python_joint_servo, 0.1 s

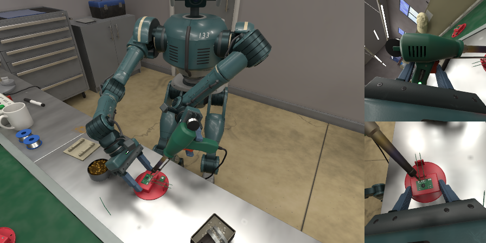R joints 59 10 -43 56 -108 79 -55, 607 -21 771, 8 60 -80, 99 -13 0, 67. L joints 107 4 -137 107 -152 108 75, 551 123 898, 91 42 0, 16 -36 -92, 51. Torso joints 266. Base. Camera 989 207 1310, -78 -21 -59, -26 97 0
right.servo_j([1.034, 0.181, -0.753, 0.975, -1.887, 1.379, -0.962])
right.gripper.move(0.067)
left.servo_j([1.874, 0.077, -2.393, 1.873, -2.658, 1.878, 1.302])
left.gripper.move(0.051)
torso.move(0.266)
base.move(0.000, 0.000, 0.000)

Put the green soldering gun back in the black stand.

right.servo_j([1.033, 0.181, -0.754, 0.977, -1.887, 1.379, -0.961])
right.gripper.move(0.065)
left.servo_j([1.935, 0.109, -2.373, 1.924, -2.640, 1.874, 1.273])
left.gripper.move(0.041)
